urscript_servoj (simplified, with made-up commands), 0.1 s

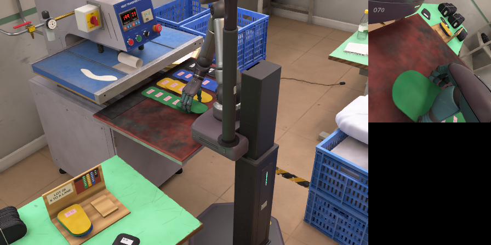R joints 40 27 10 125 33 56 -154, 324 -50 180, 7 3 -100, -14 99 2, 88, tips 15 -12 123, 21 91 125, 4 92 125, -12 90 121, -27 84 111. Torso joints 722. Base. Camera -865 1188 1296, 58 -57 -58, -72 -69 -5
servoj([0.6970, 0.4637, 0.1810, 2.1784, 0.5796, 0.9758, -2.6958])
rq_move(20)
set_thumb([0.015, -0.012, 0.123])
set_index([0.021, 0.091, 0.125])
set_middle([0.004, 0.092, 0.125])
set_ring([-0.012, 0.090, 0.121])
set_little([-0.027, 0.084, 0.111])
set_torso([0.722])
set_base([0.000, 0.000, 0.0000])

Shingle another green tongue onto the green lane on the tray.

servoj([0.6811, 0.5284, 0.1559, 2.1693, 0.5899, 0.9296, -2.7365])
rq_move(60)
set_thumb([0.015, -0.005, 0.125])
set_index([0.021, 0.087, 0.125])
set_middle([0.004, 0.089, 0.125])
set_little([-0.027, 0.086, 0.109])
